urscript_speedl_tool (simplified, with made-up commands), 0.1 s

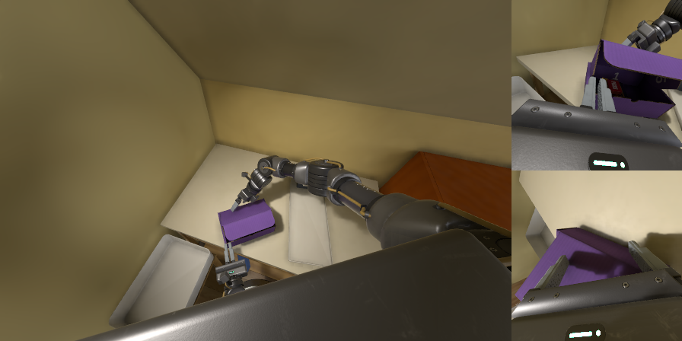R -75 781 409, -48 86 -17, 58 45 68, 110. L -116 754 197, -26 14 95, 96 0 27, 6. Base. Camera 876, 0 78 63, 100 0 0

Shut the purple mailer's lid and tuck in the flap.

right: speedl(in_tool([0.001, -0.004, 0.000, 0.00, 0.00, 0.00]), a=5)
right: rq_move(0)
left: speedl(in_tool([0.126, 0.146, -0.080, -0.55, -0.81, 0.20]), a=5)
left: rq_move(255)
set_base([0.000, 0.000, 0.00])
